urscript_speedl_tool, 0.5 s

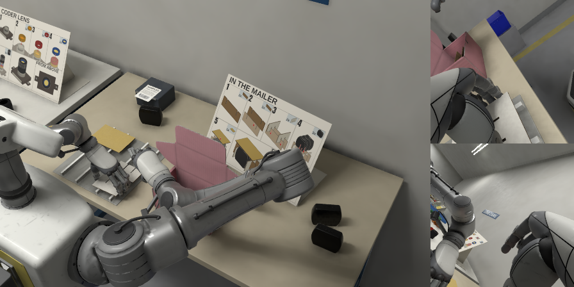R -240 1029 1015, -32 61 72, -45 -77 45, 41, tips 12 11 134, 16 90 135, 7 47 80, -11 44 71. L -375 1225 1103, 3 100 -1, -87 3 50, 101, tips 9 10 133, 25 -107 135, 7 -107 135, -11 -108 131. Base. Camera 1257, -1 68 73, 100 1 0

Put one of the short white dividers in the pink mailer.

speedl(in_tool([0.000, 0.000, 0.000, 0.00, 0.00, 0.00]), a=5) # right
rq_move(153) # right
set_thumb([0.000, 0.000, 0.000]) # right
set_index([0.000, -0.003, 0.000]) # right
set_middle([0.000, 0.000, 0.000]) # right
set_ring([0.000, 0.000, 0.000]) # right
speedl(in_tool([0.000, -0.001, -0.019, 0.00, 0.00, 0.00]), a=5) # left
rq_move(44) # left
set_thumb([0.000, 0.000, 0.000]) # left
set_index([0.000, 0.000, 0.000]) # left
set_middle([0.000, 0.000, 0.000]) # left
set_ring([0.000, 0.000, 0.000]) # left
set_base([0.000, 0.000, 0.000])
